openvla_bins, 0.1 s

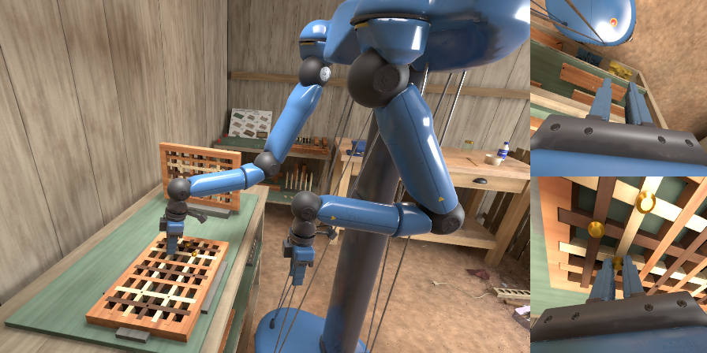R -323 247 893, -24 92 31, 36 38 -85, 16. L 86 278 725, -6 92 38, 11 39 -91, 24. Base. Camera 1472, 6 -92 -38

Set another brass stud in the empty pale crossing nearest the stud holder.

128 128 128 128 128 128 71 128 128 128 128 128 128 65 128 128 128
